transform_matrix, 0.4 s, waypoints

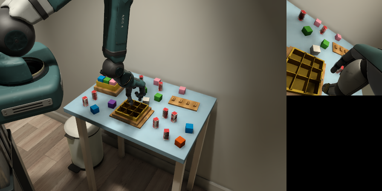R 445 116 119, 0 0 -100, 97 25 0, 18, tips 15 24 124, 15 69 126, 6 44 74. Base. Camera 103 -634 743, 36 72 -59, 90 -44 2
matrix: -0.249 0.968 0.003 0.445 0.968 0.249 0.001 0.116 0.000 0.003 -1.000 0.119; gripper: 0.018; thumb: 0.015 0.024 0.124; index: 0.015 0.069 0.126; middle: 0.006 0.044 0.074
base: 0.000 0.000 0.000

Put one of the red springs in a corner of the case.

matrix: -0.082 0.997 0.001 0.509 0.997 0.082 -0.009 0.044 -0.009 0.000 -1.000 0.081
